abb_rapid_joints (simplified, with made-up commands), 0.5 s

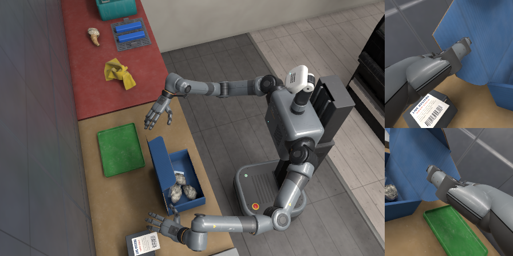R joints 46 36 -8 96 61 -79 -6, 684 -173 1011, 18 21 -96, 74 62 28, 49, tips 94 76 65, 33 140 100, 6 142 111, -19 117 116. L joints 49 59 -20 69 95 -62 -24, 725 356 958, 17 -30 -94, -83 47 -30, 49, tips 94 -76 65, 33 -140 100, 6 -142 111, -20 -125 113. Torso joints 551. Base. Camera 667 786 2343, -9 -55 -83, -98 18 -2
T_ROB_R: MoveAbsJ [46.0,36.0,-8.2,95.7,61.4,-79.1,-6.2], v10, fine, tool0;
T_ROB_R: g_MoveTo 49.2;
T_ROB_R: Set_thumb [94.2,75.5,65.3];
T_ROB_R: Set_index [33.0,140.0,99.9];
T_ROB_R: Set_middle [5.6,142.5,111.0];
T_ROB_R: Set_ring [-19.0,117.2,116.5];
T_ROB_L: MoveAbsJ [48.7,59.2,-20.4,69.2,94.7,-61.8,-23.7], v10, fine, tool0;
T_ROB_L: g_MoveTo 48.9;
T_ROB_L: Set_thumb [94.3,-75.6,65.5];
T_ROB_L: Set_index [32.9,-139.8,100.1];
T_ROB_L: Set_middle [5.6,-142.3,111.1];
T_ROB_L: Set_ring [-19.8,-125.0,113.0];
Set_torso [551.1];
Set_base [0.0,0.0,0.0];

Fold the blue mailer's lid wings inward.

T_ROB_R: MoveAbsJ [63.6,27.5,-11.1,55.0,70.7,-71.0,-28.5], v400, fine, tool0;
T_ROB_R: g_MoveTo 48.8;
T_ROB_R: Set_thumb [93.3,75.2,66.1];
T_ROB_R: Set_index [33.1,139.9,100.0];
T_ROB_R: Set_middle [5.6,142.5,111.1];
T_ROB_R: Set_ring [-18.7,117.1,116.6];
T_ROB_L: MoveAbsJ [48.5,59.4,-20.2,69.4,94.8,-61.8,-23.6], v10, fine, tool0;
T_ROB_L: Set_thumb [94.3,-75.7,65.4];
T_ROB_L: Set_index [33.2,-139.8,100.0];
T_ROB_L: Set_ring [-19.9,-124.9,112.5];
Set_base [0.1,0.0,0.0];
